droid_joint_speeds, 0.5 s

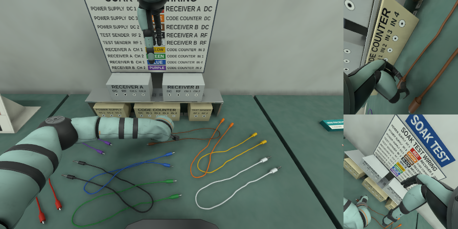R joints 145 39 -93 89 -106 95 -130, 467 42 432, 0 0 -100, 100 0 0, 81, tips 13 -10 103, 18 89 104, 3 90 105. L joints 75 32 -82 95 73 -117 125, 517 100 12, -5 34 -94, -99 -16 0, 2, tips 15 -27 90, 15 -48 92, 6 -37 54. Torso joints 228. Base. Head 0 39. Camera 154 0 552, 68 0 -74, 0 -100 0

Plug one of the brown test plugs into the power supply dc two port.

[0.00, 0.00, 0.00, 0.00, 0.00, 0.00, 0.00, 0.00, 0.000, 0.000, 0.000, 0.000, 0.000, 0.000, 0.000, 0.000, 0.000, 0.03, 0.04, 0.02, 0.06, 0.03, -0.02, -0.02, 1.00, 0.001, -0.005, -0.003, 0.001, 0.005, -0.003, 0.000, -0.002, -0.002, 0.000, 0.000, 0.000, 0.000, 0.00, 0.00]
